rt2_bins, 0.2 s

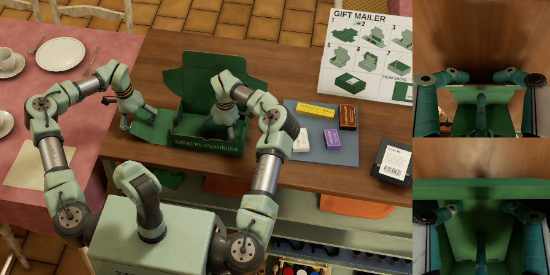R 589 -65 17, -1 0 -100, -88 48 1, 81, tips 0 -47 147, 41 24 146, -44 25 146. L 581 225 17, 1 -25 -97, 85 51 -12, 46, tips 0 31 133, 27 -15 132, -27 -15 133. Base. Camera -602 -294 1555, 60 15 -79, 21 -98 -3

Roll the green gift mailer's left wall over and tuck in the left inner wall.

0 128 128 128 128 128 128 103 128 128 128 128 128 128 129 128 127 128 115 154 122 128 128 173 128 128 128 128 128 128 128 128 128 128 128 128
